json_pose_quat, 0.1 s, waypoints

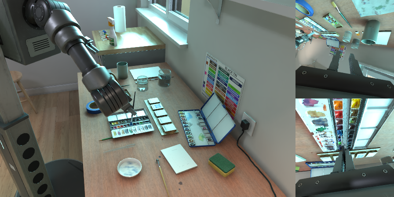R 312 -421 84, 50 -27 -82, 46 89 -1, 6. L 581 104 222, 12 -87 -47, 98 18 -9, 26. Base. Camera -454 -1044 786, 70 48 -53, 57 -82 0
{"right": {"position": [0.312, -0.421, 0.084], "rotation": [0.288, 0.223, 0.928, -0.075], "gripper": 0.006}, "left": {"position": [0.581, 0.104, 0.222], "rotation": [0.369, 0.530, 0.674, -0.358], "gripper": 0.026}, "base": [0.000, 0.000, 0.000]}

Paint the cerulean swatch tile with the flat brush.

{"right": {"position": [0.312, -0.419, 0.082], "rotation": [0.291, 0.223, 0.928, -0.073], "gripper": 0.000}, "left": {"position": [0.582, 0.104, 0.222], "rotation": [0.375, 0.528, 0.674, -0.356]}, "base": [0.000, 0.000, 0.001]}
